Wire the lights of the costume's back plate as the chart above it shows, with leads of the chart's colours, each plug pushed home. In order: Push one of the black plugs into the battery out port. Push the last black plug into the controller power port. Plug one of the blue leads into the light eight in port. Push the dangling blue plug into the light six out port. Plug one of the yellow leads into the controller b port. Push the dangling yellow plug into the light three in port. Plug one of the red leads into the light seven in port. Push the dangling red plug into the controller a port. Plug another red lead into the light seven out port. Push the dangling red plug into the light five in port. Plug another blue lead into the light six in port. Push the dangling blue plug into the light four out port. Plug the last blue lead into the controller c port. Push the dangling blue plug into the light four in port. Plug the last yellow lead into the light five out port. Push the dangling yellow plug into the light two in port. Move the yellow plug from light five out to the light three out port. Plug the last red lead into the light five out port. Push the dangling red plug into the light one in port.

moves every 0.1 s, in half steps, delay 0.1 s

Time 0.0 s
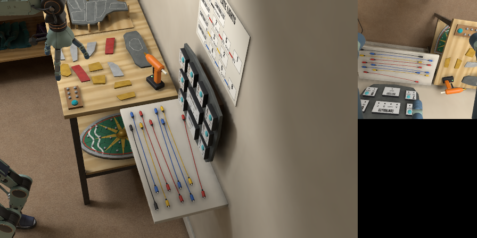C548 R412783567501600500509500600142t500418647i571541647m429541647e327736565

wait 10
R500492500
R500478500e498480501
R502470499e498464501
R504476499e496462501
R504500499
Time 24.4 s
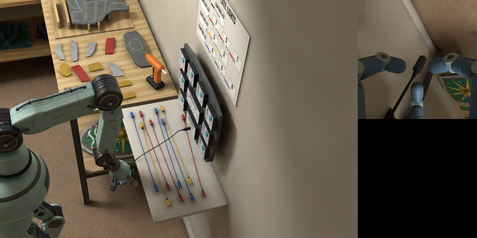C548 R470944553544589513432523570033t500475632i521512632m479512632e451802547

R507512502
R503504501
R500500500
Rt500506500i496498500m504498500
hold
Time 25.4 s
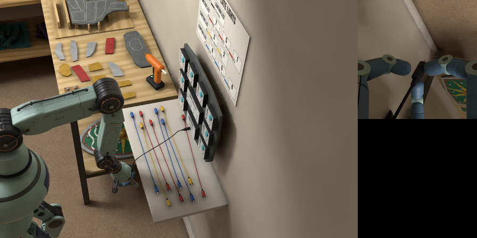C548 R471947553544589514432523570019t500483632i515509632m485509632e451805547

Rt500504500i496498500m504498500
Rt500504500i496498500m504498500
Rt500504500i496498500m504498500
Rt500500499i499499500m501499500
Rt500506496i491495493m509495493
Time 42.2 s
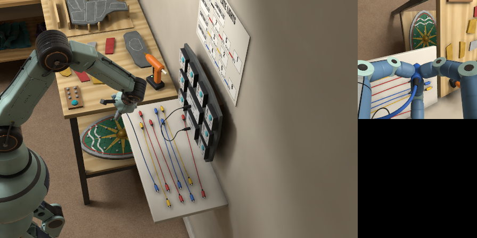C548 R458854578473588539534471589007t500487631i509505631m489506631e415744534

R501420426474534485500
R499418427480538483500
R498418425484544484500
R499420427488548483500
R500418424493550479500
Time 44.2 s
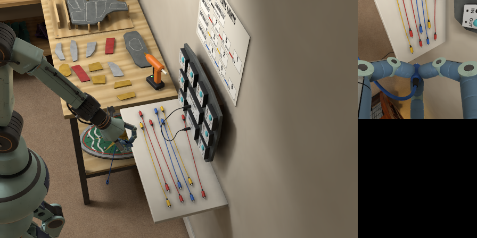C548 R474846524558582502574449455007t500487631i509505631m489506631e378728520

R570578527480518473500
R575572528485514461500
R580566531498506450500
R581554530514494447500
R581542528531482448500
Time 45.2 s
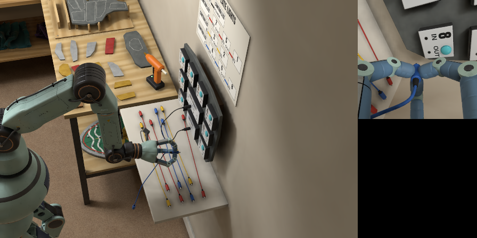C548 R519869537595521523531430436007t500487631i509505631m489506631e441769525

R559500520507488483500
R545500515502494493500
R525500511
Rt500513491i484491487m519488482
Rt500510494i488493491m515490487
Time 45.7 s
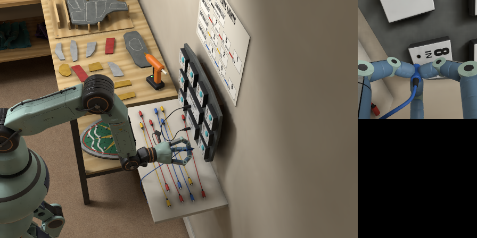C548 R530869541595511531529430435007t500487631i509505631m489506631e448779523

hold
hold
R509500503503502491500t500510493
R517502507504506482500
R519504506i488492490m516490485
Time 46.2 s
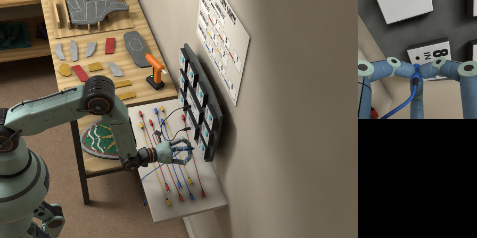C548 R532869542595506530525429434007t500487631i509505631m489505632e448781523

R516500505501502496500i489493491m515490486
R516498505
R516500505
R517500507
R519500506t500511493i488493490m515490485
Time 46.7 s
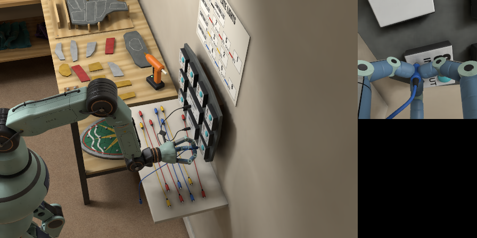C548 R536869543596502528521429433007t500487631i509505631m489505631e450785525

R521500506t500512491i486491488m517489483
R523498507t500514490i483490486m519488481
Rt500515490
hold
Ri481489483m520490484
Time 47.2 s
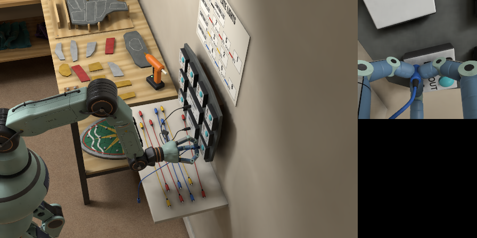C548 R538869544596502528522429433008t500487631i509505631m489505630e450786526

hold
hold
hold
hold
hold
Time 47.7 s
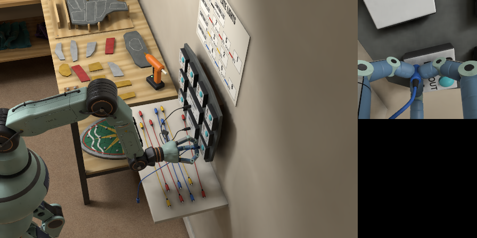C548 R538869544596502528522429433008t500487631i509505631m489505630e451786526

R508500504t500513491i483491485m518491486
R503500503t500506497i492496495m508496495
R501500502t500499500i501500500m500500501
R498500501t500497500i502501500m498501500
R496500499t500495500i504502500m496502500
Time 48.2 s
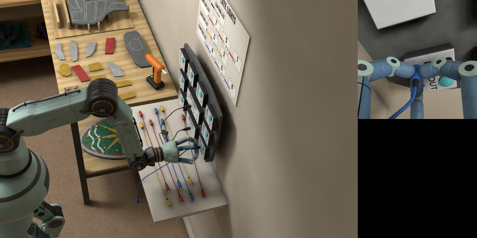C548 R538869544596502528521429433009t500486631i510505631m488506631e451786526

R489500497t500494501i507504501m495503500
R477500493i507504501m494504501
R465498488t500495501i507504501m494504501
R448498483498500507500t500495501i506504501m495504501
R435498481492502515500
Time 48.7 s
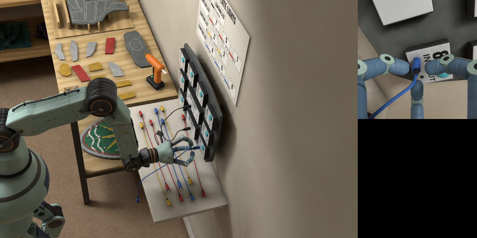C548 R532869542596503528522429433026t500479632i518510632m481510632e450784525

R428498480479500532500
R425496478466498549500
R423496477459496556500
R418500476455492555500
R414506476452488554500
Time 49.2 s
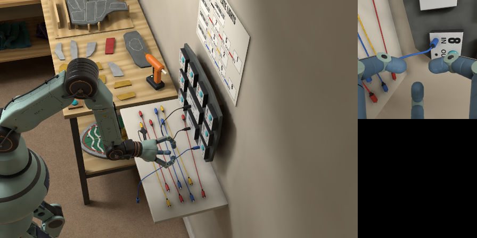C548 R511870536587544523549427453033t500476633i521512633m479513632e436762522

R409512473454484551500
R408530476460480545500
R415550478468478536500
R425568483473476528500
R437580487478474522500
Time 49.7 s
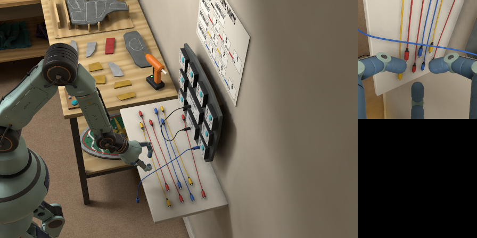C548 R487879529560579513580440490033t500476633i521512633m479513632e422747522

R446590490480472521500
R455596492483472520500
R467598494486472515500
R475602495487474513500
R489602497493484511500
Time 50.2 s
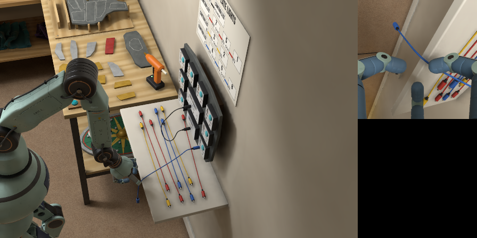C548 R474905527543589512587455522033t500476633i521512633m479513632e436761521

R496598499496494508500
R498590501
R501574502
R503554501
R504538501
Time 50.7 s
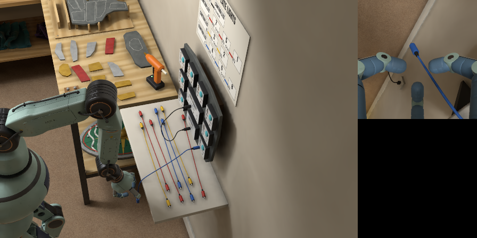C548 R474929527538592511588460527033t500476633i521512633m479513632e450784522

R504520501
hold
hold
hold
R504516501503502495500
R509532503503502489500
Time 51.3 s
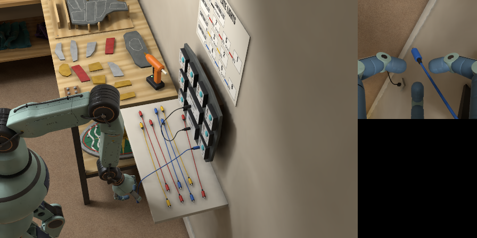C548 R474933527539592511587460527033t500476633i521512633m479513632e452789522

R514540504502502487500
R516538505503502489500
R514532504502502493500
R509524503
R507512502
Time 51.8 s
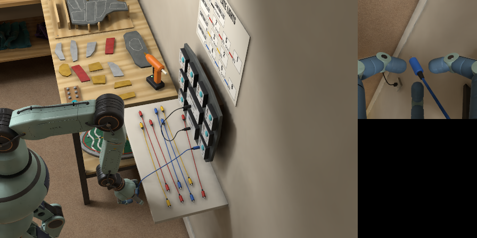C548 R478942528547587513584452524033t500476633i521512633m479513632e456801522

R503504501
hold
Rt500506500i496497500m504498500
hold
Ri496497500m504498500
